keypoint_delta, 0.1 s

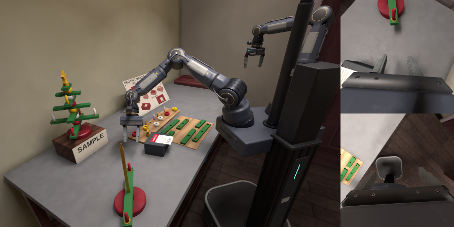R 571 280 1267, 0 100 0, 96 0 28, 110. L -205 536 762, -2 82 -57, -100 0 2, 53. Base. Camera 656, -1 45 89, 100 1 0

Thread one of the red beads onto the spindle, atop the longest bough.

R500500500500500500500500500 L499507559489495500489494489 B500500500
